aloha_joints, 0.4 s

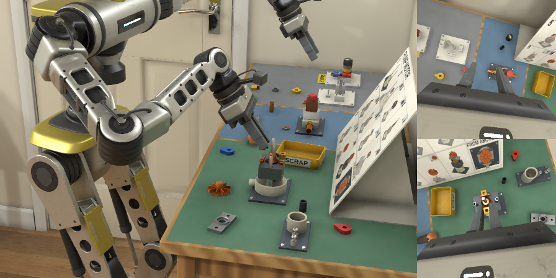R joints 62 28 -69 116 -142 92 62, 471 -45 124, 56 13 -82, 23 -97 0, 13. L joints 91 94 -87 119 -110 69 43, 428 443 187, 53 13 -84, 24 -97 0, 44. Torso joints 427. Base. Camera 944 -1324 753, -39 82 -42, 90 43 1
[1.597, 1.637, -1.521, 2.078, -1.913, 1.198, 0.743, 0.40, 1.075, 0.481, -1.197, 2.032, -2.478, 1.603, 1.088, 0.12, 0.427, 0.000, 0.000, 0.000]

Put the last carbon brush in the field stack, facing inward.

[1.597, 1.637, -1.521, 2.078, -1.913, 1.198, 0.743, 0.40, 1.063, 0.468, -1.209, 2.020, -2.507, 1.610, 1.118, 0.00, 0.427, 0.000, 0.000, 0.000]
